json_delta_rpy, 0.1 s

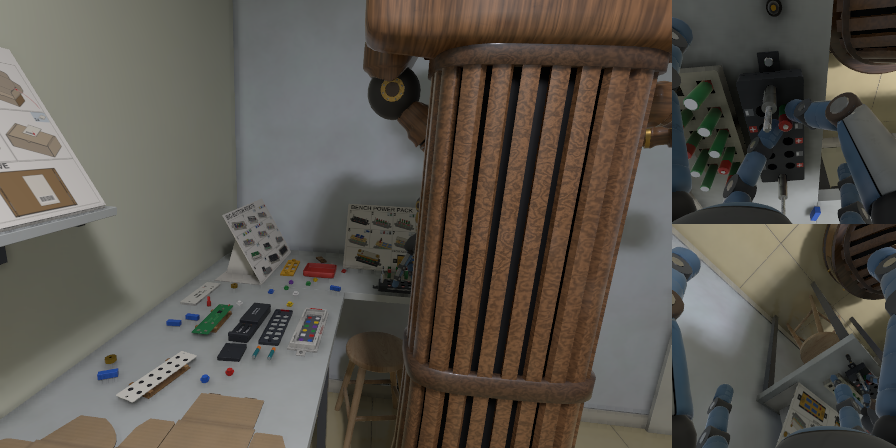R 428 -350 287, 0 0 -100, 0 100 0, 195, tips 0 -110 179, 109 0 179, 0 109 179, -109 0 179. L 455 74 53, -2 3 -100, -78 -62 0, 11, tips 0 16 178, 115 0 177, 0 -15 177, -115 0 177. Base. Camera -856 294 553, 97 7 -23, 9 -100 4

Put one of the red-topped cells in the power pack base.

{"left": {"grip": 0.07, "thumb": {"thumb_x": 0.0, "thumb_y": 1.0, "thumb_z": -0.2}, "middle": {"middle_x": -0.1, "middle_y": -1.2, "middle_z": -0.1}}}
